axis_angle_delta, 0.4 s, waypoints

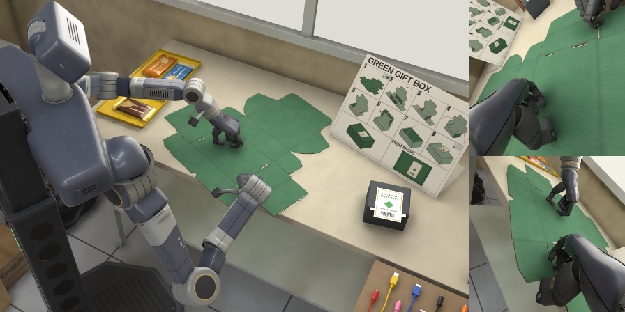R 450 -171 -3, 7 10 -99, 52 85 12, 21, tips 15 21 107, 17 70 108, 6 43 74, -10 40 66, -22 39 59. L 546 47 -6, 1 -1 -100, -62 78 -1, 10, tips 16 -28 102, 18 -63 103, 6 -44 67, -10 -41 59, -22 -40 54. Base. Camera -227 -1014 1263, 43 56 -71, 81 -59 2

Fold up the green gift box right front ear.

right position: 0.1 0.7 1.6; rotation: 0.42 0.88 0.23 0.3; gripper: 0.8; thumb: 0.4 0.2 -0.1; index: 0.0 0.2 0.0; middle: 0.0 0.0 0.0; ring: 0.0 0.0 0.0; little: 0.0 0.0 0.0
left position: -0.2 0.0 -1.5; rotation: 0.34 0.92 -0.19 0.9; gripper: 1.8; thumb: 0.1 0.5 0.4; index: -0.1 -0.7 0.4; middle: 0.0 0.0 0.4; ring: 0.0 0.0 0.3; little: 0.0 0.1 0.3
base: 0.0 0.0 0.0
